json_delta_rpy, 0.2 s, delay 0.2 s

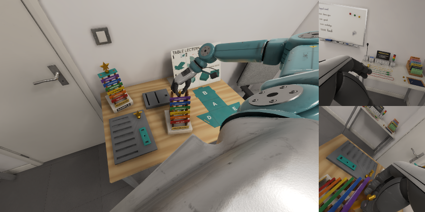R 364 -441 1023, 0 0 -100, 50 86 0, 11, tips 15 33 124, 21 59 126, 4 59 125. L 382 484 1344, 75 14 -64, 15 -99 -4, 96, tips 15 12 123, 21 -106 124, 4 -106 125. Base. Head -42 51. Camera 91 -51 1480, 47 -42 -78, -67 -75 0

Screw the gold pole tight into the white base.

{"right": {"position": {"x": 0.1, "y": 0.2, "z": -0.2}, "rotation": {"roll": 0.0, "pitch": 0.1, "yaw": -11.5}, "grip": 0.00, "thumb": {"thumb_x": 1.8, "thumb_y": 7.5, "thumb_z": -2.2}, "index": {"index_x": -0.9, "index_y": -4.5, "index_z": -1.4}, "middle": {"middle_x": 0.5, "middle_y": -3.1, "middle_z": -1.2}}}
